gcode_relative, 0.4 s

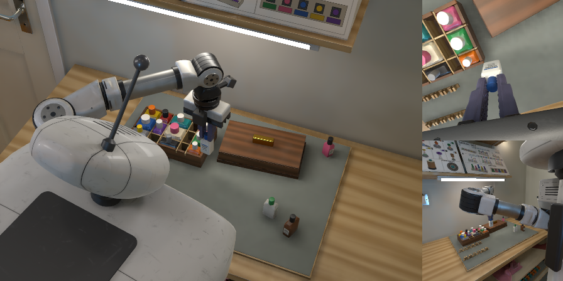R 663 109 163, 0 -1 -100, 0 -100 1, 14. Base. Camera -230 -414 1303, 58 33 -75, 51 -86 1

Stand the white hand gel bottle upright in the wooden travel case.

G91 G1 X-3.4 Y94.5 Z8.9 A0.1 B0.0 C5.0 S0.0
